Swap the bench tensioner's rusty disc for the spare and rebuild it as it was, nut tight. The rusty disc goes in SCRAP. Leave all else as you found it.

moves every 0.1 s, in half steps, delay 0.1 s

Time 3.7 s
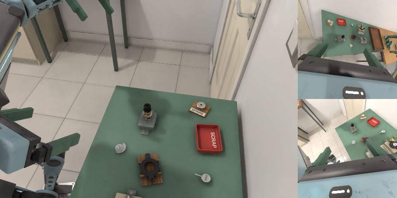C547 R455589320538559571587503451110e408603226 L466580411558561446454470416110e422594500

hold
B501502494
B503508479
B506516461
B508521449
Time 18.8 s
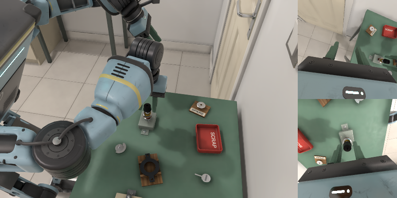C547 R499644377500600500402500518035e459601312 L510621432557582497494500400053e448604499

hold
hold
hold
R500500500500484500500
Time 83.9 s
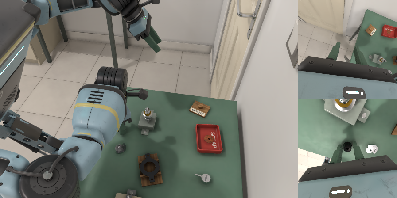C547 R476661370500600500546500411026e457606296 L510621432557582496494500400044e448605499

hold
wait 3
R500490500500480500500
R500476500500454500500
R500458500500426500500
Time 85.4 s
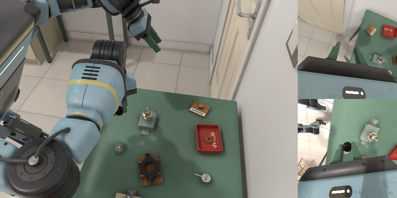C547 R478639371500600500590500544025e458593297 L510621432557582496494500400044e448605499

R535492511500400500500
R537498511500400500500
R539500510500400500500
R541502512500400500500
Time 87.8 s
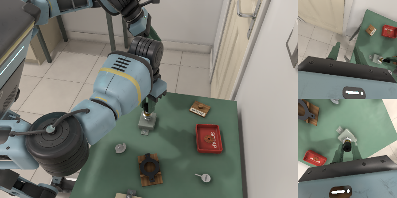C547 R499643377500600500425500566025e459594312 L510621432557582496494500400044e448605499

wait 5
R500500500500544498500
R500500500500590498500
R500500500500606498500
R500500500500606498500
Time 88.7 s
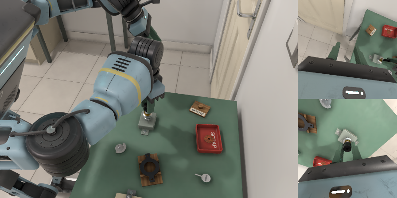C547 R499643377499600500451500587025e460594311 L510621432557582496494500400044e448605499

R500500500499608496500
R500500500497608496500
R500500500498608498500
R500500500498608498500
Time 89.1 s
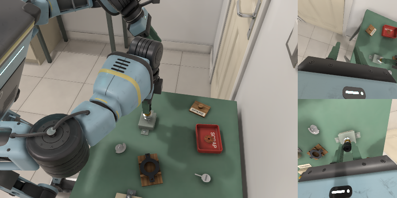C547 R499643377500600500530500595025e459595311 L510621432557582496494500400044e448605499

R500500500498608498500
R500500500498608498500
R500500500498608498500
R500500500498606498500
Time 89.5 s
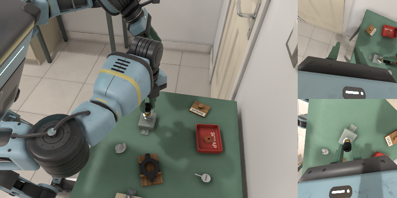C547 R499643377500600500590500543025e459595312 L510621432557582496494500400044e448605499

R500500500500606498500
R500500500500608498500
R500500500500608498500
R500500500500608498500
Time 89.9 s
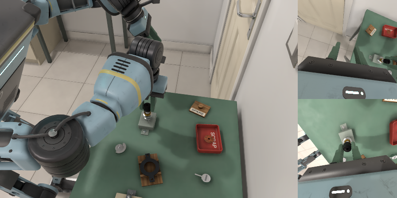C547 R499643377500600500593500464025e459596312 L510621432557582496494500400044e448605499

R500498500500608498500
R500498500497608496500
R500498500497606496500
R500498500497608496500
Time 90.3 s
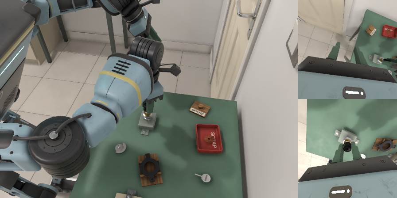C547 R499643377499600500537500407025e459597312 L510621432557582496494500400044e448605499

R500498500498608498500
R500498500498608498500
R500498500498608498500
R500498500498608498500
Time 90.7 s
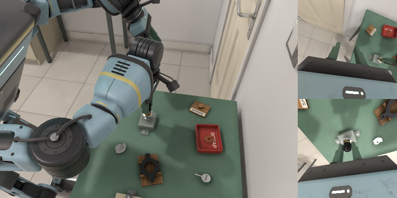C547 R499643377500600500458500409025e459598312 L510621432557582496494500400044e448605499

R500498500498606498500
R500498500498606498500
R500498500498608498500
R500498500500600498500
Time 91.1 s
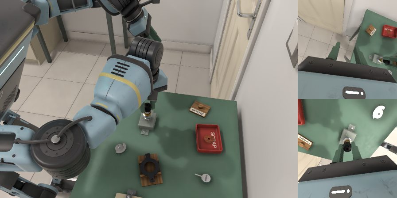C547 R499643377500600500405500469025e459599312 L510621432557582496494500400044e448605499

R500498500500562498500
hold
R500498500500504498500
hold
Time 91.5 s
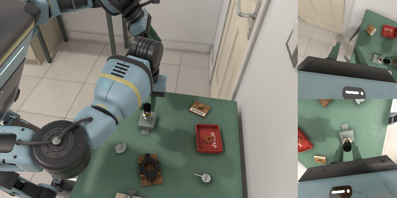C547 R499643377500600500401500516025e459600312 L510621432557582496494500400044e448605499

hold
R500498500500500500510
hold
hold
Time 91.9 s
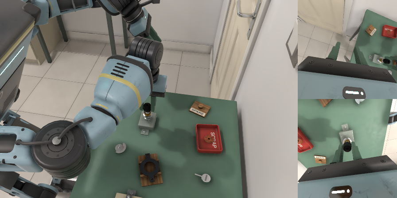C547 R499643377500600500401500517032e459600312 L510621432557582496494500400044e448605499

hold
hold
R502502500
R502502500500492500500
R500502500500454500500
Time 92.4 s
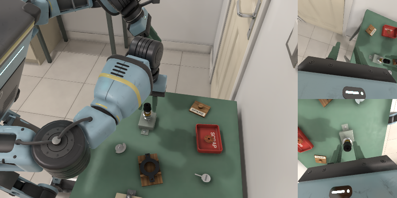C547 R499643377500600500401500517035e459600312 L510621432557582496494500400044e448605499

R500500500500414502500
R500500500500396502500
R500500502500394500500
R500500500500394500500
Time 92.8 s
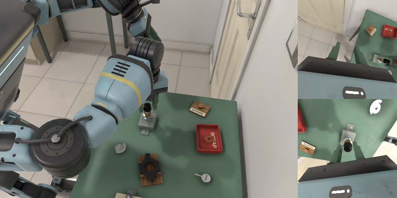C547 R500643377500600500407500463035e459599312 L510621432557582496494500400044e448605499

R500500500500392502500
R500500500500392502500
R500500500502392500500
R500500500502392500500
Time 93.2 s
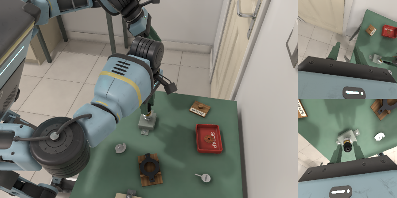C547 R500643377500600499463499407035e459598312 L510621432557582496494500400044e448605499

R500500500500394502500
R500500500500394502500
R500500500500392500500
R500500500500392500500
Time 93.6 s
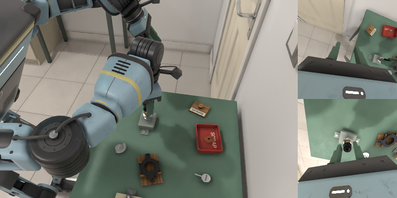C547 R500643377500600500542500409035e459597312 L510621432557582496494500400044e448605499

R500500500500394500500
R500500500500394502500
R500500500500392502500
R500500500500392500500
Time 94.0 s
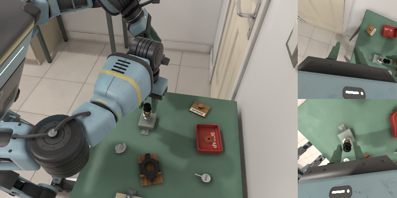C547 R499643377500600500595500469035e459596312 L510621432557582496494500400044e448605499

R500500500500392500500
R500500500500394502500
R500500500500394502500
R500500500500392502500
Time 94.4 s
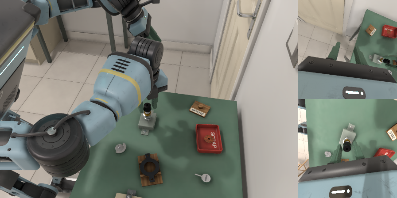C547 R499643377500600500588500548035e459595312 L510621432557582496494500400044e448605499

R500500500500392502500
R500500500500394500500
R500500500500392500500
R500498500500392502500
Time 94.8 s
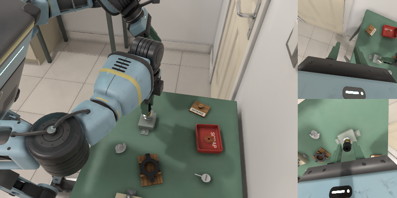C547 R499643377500600500525500597035e460594312 L510621432557582496494500400044e448605499

R500498500500392502500
R500500500500392500500
R500500500500400500500
R500500500500438502500
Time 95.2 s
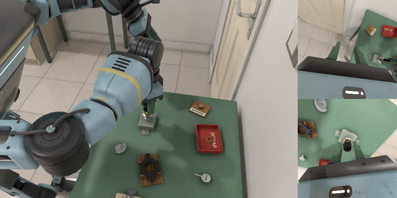C547 R499643377500600500446500584035e460594311 L510621432557582496494500400044e448605499

hold
R500500500500498500500
R500500500500500500465
hold
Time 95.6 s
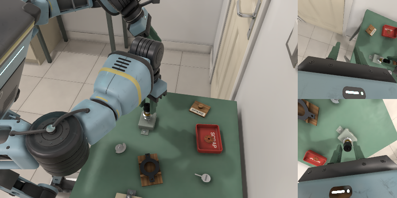C547 R499643377500600500425500566035e460593312 L510621432557582496494500400044e448605499

hold
hold
R502500500500508500500
R502500500500546498500
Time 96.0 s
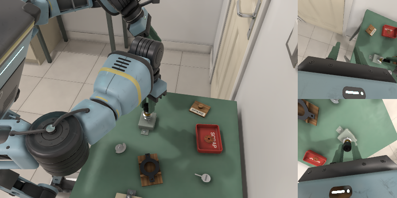C547 R499643377499600500425500566025e460593312 L510621432557582496494500400044e448605499

R502500500500586498500
R502500500500604498500
R502500500500608498500
R502500500500608498500
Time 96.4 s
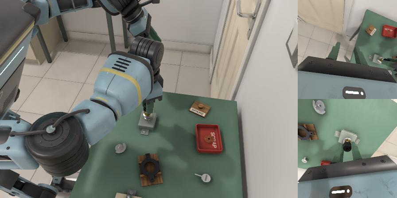C547 R499643377499600500470500595025e460594311 L510621432557582496494500400044e448605499

R502500500498608498500
R502500500498608498500
R502500500498606498500
R502500500498606498500
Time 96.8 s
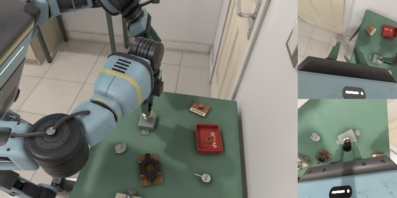C547 R499643377499600501550500587025e459595311 L510621432557582496494500400044e448605499

R502500500498608498500
R502500500498608498500
R502500500498608498500
R502500500498608498500
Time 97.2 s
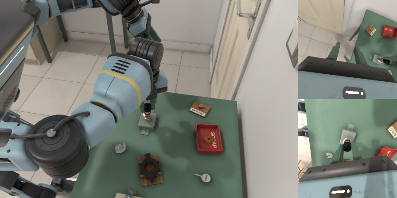C547 R499643377500600501597500523025e459595311 L510621432557582496494500400044e448605499

R502500500498608500500
R502500500498608500500
R502500500498606498500
R502500500498608500500
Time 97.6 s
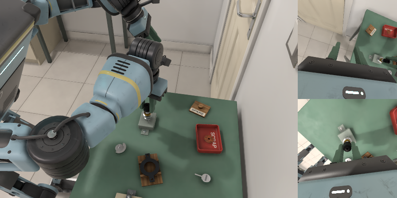C547 R499643377500600501583501445025e459596311 L509621432557582496494500400044e448605499

R502500500498608500500
R502500500498608498500
R502500500498608498500
R502500500498608498500
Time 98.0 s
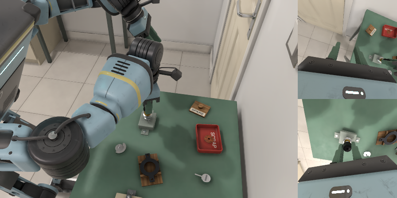C547 R499643377500600501517501401025e459597311 L510621432557582496494500400044e448605499

R502498500498608498500
R502498500498608498500
R502498500498608500500
R502498500498606500500
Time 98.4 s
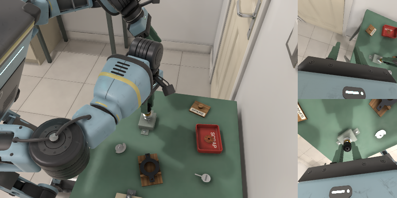C547 R499643377500600501439501421025e459598311 L510621432557582496494500400044e448605499

R502498500498606500500
R502498500498608500500
R502498500498600500500
R502498500498562500500
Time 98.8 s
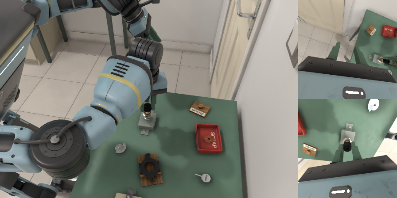C547 R499644377500600501400500490025e459599312 L510621432557582496494500400044e448605499

R502498500498522500500
R502498500498504500500
hold
R500500500500500500500
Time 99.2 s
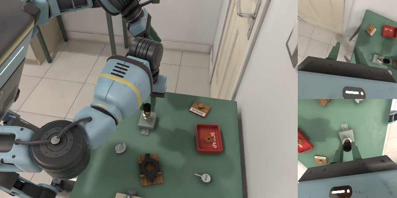C547 R499644377500600501402500518025e459600312 L510621432557582496494500400044e448605499

hold
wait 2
R500500500500498500510
hold
hold
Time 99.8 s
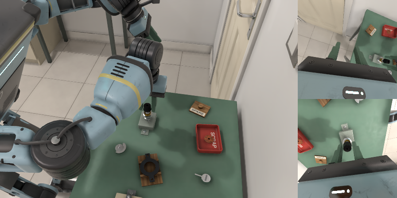C547 R499644377500600501402500518035e459600312 L510621432557582496494500400044e448605499

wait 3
R502500500498498500500
R502500500498464500500
R500500500500420500500
R500500500500398502500
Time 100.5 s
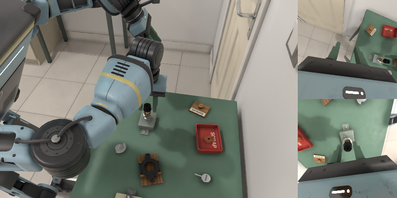C547 R500644377500600500400500507035e459599312 L510621432557582496494500400044e448605499

R500500500500392502500
R500500500500392500500
R500500500500392500500
R500500500500394502500
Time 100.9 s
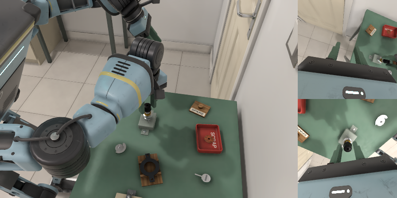C547 R499644377500600500426500433035e459598312 L510621432557582496494500400044e448605499

R500500500500392502500
R500500500502392500500
R500500500502392500500
R500500500500392500500
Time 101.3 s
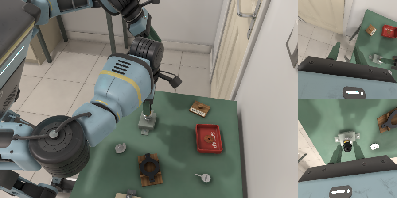C547 R499644377500600500498500400035e459597312 L510621432557582496494500400044e448605499

R500500500500392502500
R500500500500392502500
R500500500500394500500
R500500500500392500500
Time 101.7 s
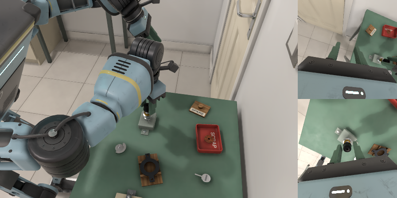C547 R499644377500600500572500430035e459596312 L510621432557582496494500400044e448605499

R500500500500392502500
R500500500500392502500
R500500500500392500500
R500500500500394500500
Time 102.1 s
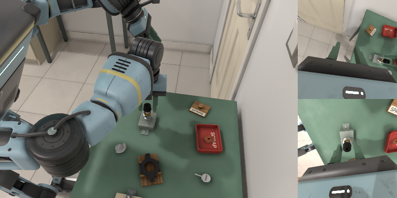C547 R499644377500600500600500505035e459595312 L510621432557582496494500400044e448605499

R500500500500394502500
R500500500500392502500
R500500500500392502500
R500500500500392502500
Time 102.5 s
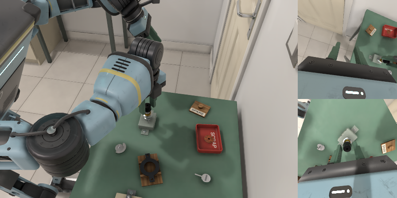C547 R499644377500600500565500576035e459594312 L510621432557582496494500400044e448605499

R500500500500392500500
R500500500500392500500
R502498500500392502500
R502498500500394502500
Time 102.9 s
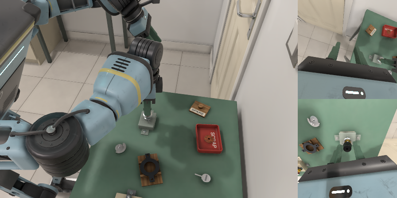C547 R499644377500600500488501599035e459594311 L510621432557582496494500400044e448605499

R500500500500396500500
R498502500500428500500
R500500500500470500500
hold
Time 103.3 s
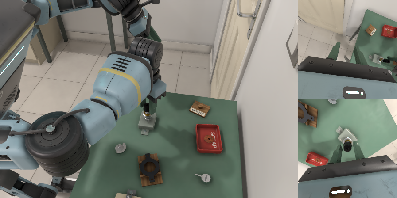C547 R499644377500600500427500568035e460593311 L510621432557582496494500400044e448605499

R500500500500502500465
hold
hold
R502500500500500500500
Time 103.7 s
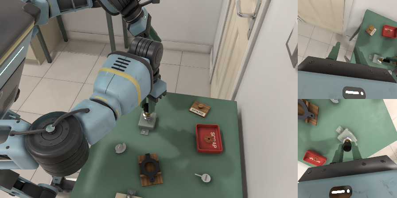C547 R499644377500600500425500566025e460593311 L510621432557582496494500400044e448605499

R502500500500502500500
R502500500500536500500
R502500500500580500500
R500500500500604500500
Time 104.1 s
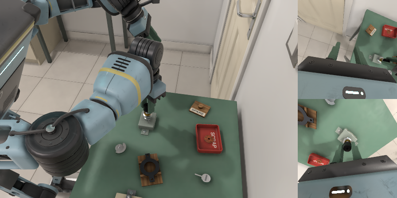C547 R499644377500600500439500579025e459593311 L510621432557582496494500400044e448605499

R500500500500608498500
R500500500500608498500
R500500500500608498500
R500500500498608498500
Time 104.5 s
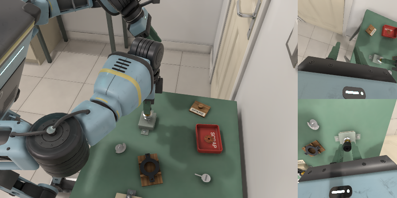C547 R499644377500600500517500599025e460594311 L510621432557582496494500400044e448605499

R500500500498608498500
R500500500498606498500
R500500500498608498500
R500500500498608498500
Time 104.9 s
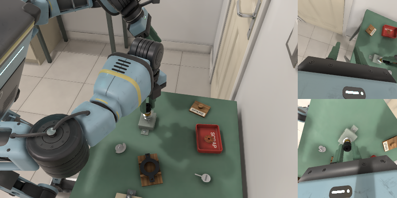C547 R499644377500600500583500555025e459595311 L510621432557582496494500400044e448605499

R502500502498608498500
R502500502498608498500
R502500502500608498500
R502500502500608498500
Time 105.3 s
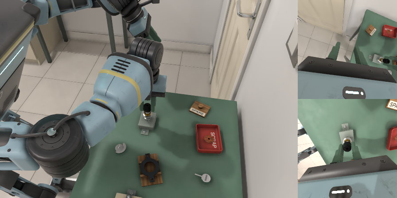C547 R499644377500600500597500477025e459595312 L509621432557582496494500400044e448605499

R502500502500608498500
R502500502500608498500
R502500502500608498500
R502500502498608498500
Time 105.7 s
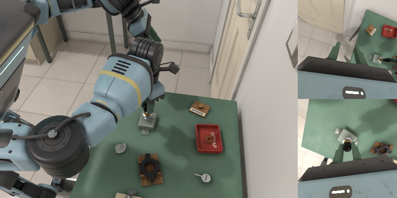C547 R499644377499600500550501413025e459596311 L510621432557582496494500400044e448605499

R502500500498608498500
R504498499498608498500
R504498499498608498500
R504498499498608498500
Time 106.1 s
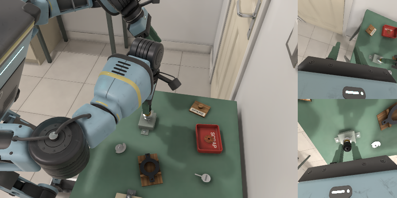C547 R499644377499600501470500405025e459597311 L510621432557582496494500400044e448605499

R504498499498608498500
R502498500498608498500
R502498500496608499500
R502498500496608499500
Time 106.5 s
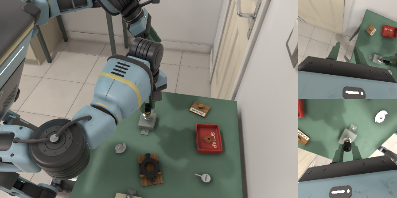C547 R499644377500600501410500457025e459598311 L510621432557582496494500400044e448605499

R502498500498604498500
R502498500500572500500
R502498500500528500500
hold
